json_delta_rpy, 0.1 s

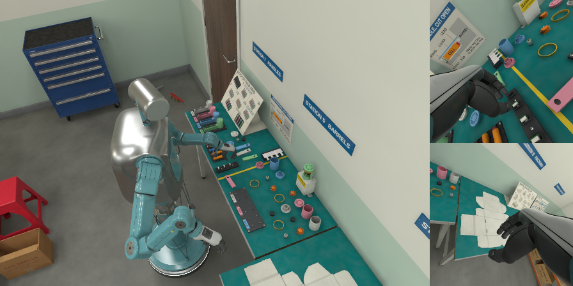R 287 -521 330, 1 0 -100, 91 -42 1, 38, tips 15 20 125, 21 73 125, 4 73 125. L 428 163 85, 0 0 -100, -97 -23 0, 18, tips 15 -30 124, 21 -63 125, 4 -63 125. Base. Camera 324 -1121 1536, 1 70 -71, 99 -9 -7

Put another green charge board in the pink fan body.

{"left": {"position": {"x": 0.1, "y": -0.1, "z": -5.5}}}
